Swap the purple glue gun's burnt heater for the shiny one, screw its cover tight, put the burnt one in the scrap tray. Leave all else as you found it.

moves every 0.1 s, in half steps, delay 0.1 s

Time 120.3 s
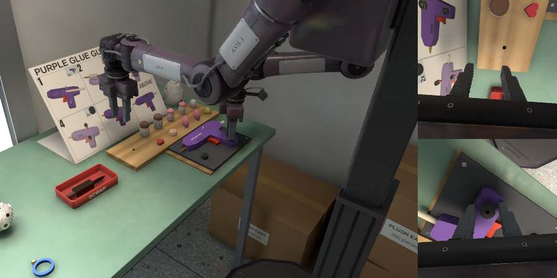C533 R526664512500600500517500401034e610592510 L441644498500600500582500442040e508581437

R501500502499384498500
R502498499499384498500
R502498499500384500500
R502500499500384500500
R503500500499384498500
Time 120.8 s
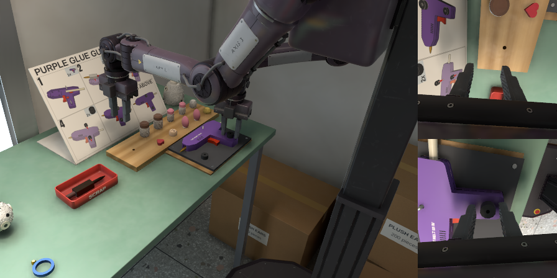C533 R526664511500600500596500473034e602588527 L441644498500600500582500442040e508581437

R503498500499384498500
R502498499498384501500
R500498497498384501500
R502498499500384500500
R502498499500384500500e474476529
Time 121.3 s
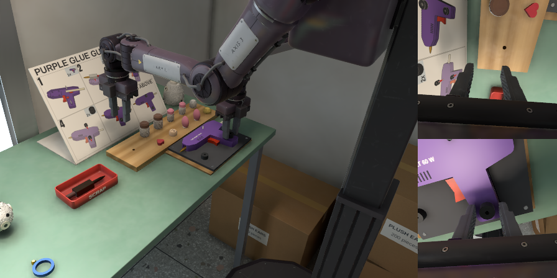C533 R526664512500600500566500575034e595580542 L441644498500600500582500442040e508581437

R500498497500384500500
R500498497500384500500
R502498499500384500500
R502498499499384498500
R500498500499382498500
